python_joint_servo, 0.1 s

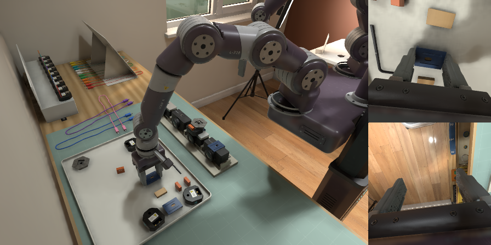R joints -39 18 18 105 0 40 39, 348 44 220, 0 0 -100, 0 100 0, 94. L joints 67 59 10 86 0 25 -66, 235 598 22, 0 0 -100, -2 100 0, 51. Torso joints 768. Base. Camera -246 797 657, 65 -45 -62, -57 -82 0
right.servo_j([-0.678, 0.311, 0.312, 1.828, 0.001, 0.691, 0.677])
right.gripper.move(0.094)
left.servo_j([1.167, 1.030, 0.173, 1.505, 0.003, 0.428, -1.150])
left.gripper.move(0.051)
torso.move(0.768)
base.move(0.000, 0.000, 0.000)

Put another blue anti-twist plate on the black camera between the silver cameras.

left.servo_j([1.167, 1.030, 0.173, 1.503, 0.003, 0.429, -1.150])
left.gripper.move(0.041)
